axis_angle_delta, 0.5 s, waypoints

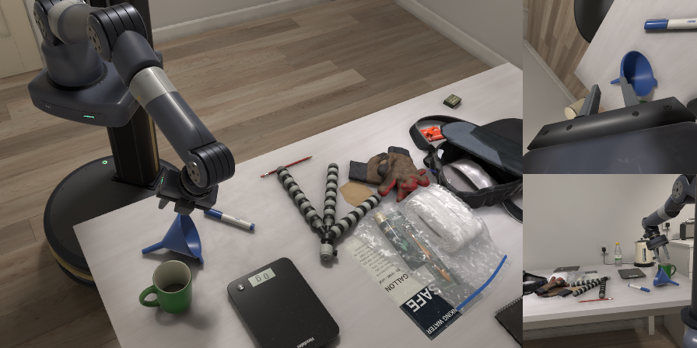R 429 430 158, -16 -44 -88, -25 88 -40, 38. Camera 1011 715 964, -67 -11 -74, -24 97 7

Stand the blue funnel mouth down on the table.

position: 1.3 -3.1 -2.0; rotation: 0.42 0.39 -0.82 33.8
